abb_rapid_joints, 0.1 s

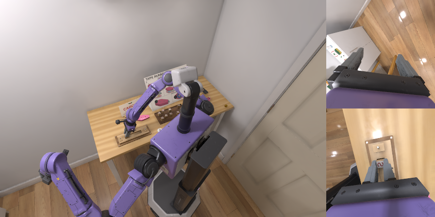R joints 115 -1 52 97 -60 -38 -155, 439 114 62, 12 32 -94, 94 -35 0, 19. L joints 144 111 71 115 -56 -145 166, 359 589 285, 26 31 -91, -88 -32 -36, 94. Torso joints 750. Base. Camera -181 445 1142, 42 -50 -76, -73 -68 4
T_ROB_R: MoveAbsJ [115.1,-1.2,51.9,96.6,-60.0,-38.1,-154.9], vmax, fine, tool0;
T_ROB_R: g_MoveTo 19.4;
T_ROB_L: MoveAbsJ [143.9,110.8,70.9,115.4,-56.3,-144.9,166.4], vmax, fine, tool0;
T_ROB_L: g_MoveTo 94.0;
Set_torso [750.5];
Set_base [0.0,0.0,0.0];

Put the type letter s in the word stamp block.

T_ROB_R: MoveAbsJ [114.2,-2.0,51.1,96.0,-61.0,-37.1,-154.6], vmax, fine, tool0;
T_ROB_R: g_MoveTo 0.0;
Set_base [0.2,0.0,0.0];
